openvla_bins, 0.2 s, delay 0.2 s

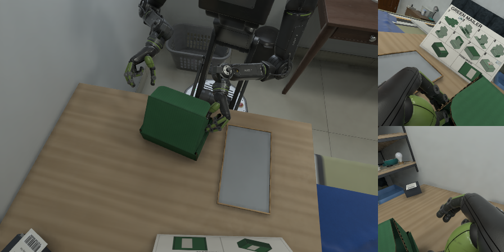R -174 -163 788, 9 98 14, -93 14 -34, 57, tips 15 11 124, 24 83 126, 7 83 126, -10 40 66, -22 39 59. L 66 6 767, -67 74 6, -69 -65 32, 0, tips 15 -36 124, 24 -52 126, 6 -50 123, -10 -43 56, -22 -42 51. Base. Camera 798, 2 -46 -89

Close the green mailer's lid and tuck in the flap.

130 127 119 140 102 122 176 128 127 128 128 130 128 128 130 128 128 128 128 128 128 128 128 128 128 128 128 128 0 128 128 128 128 128 128 128 128 128 128 128 128 128 128 128 128 128 128
